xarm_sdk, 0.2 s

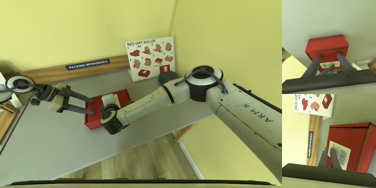R 500 175 104, 82 31 -49, -45 -18 -87, 12. L 444 276 99, 22 -53 -82, 93 36 1, 70. Base. Head 0 48. Camera 147 0 528, 67 0 -74, 0 -100 0
right.set_servo_cartesian([499.5, 175.5, 103.9, -119.2, -0.1, -68.9])
right.set_gripper_position(80)
left.set_servo_cartesian([444.5, 275.6, 98.6, 179.1, 35.2, 110.7])
left.set_gripper_position(462)
base.move(0.0, 0.0, 0.0)
head.move(0.0, 48.0)

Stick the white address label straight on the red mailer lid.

right.set_servo_cartesian([470.6, 164.5, 99.0, -120.0, -0.2, -68.9])
right.set_gripper_position(87)
left.set_servo_cartesian([444.8, 274.4, 92.9, 180.2, 35.0, 111.0])
left.set_gripper_position(467)
base.move(-0.1, 0.1, 0.0)
head.move(-0.1, 48.0)
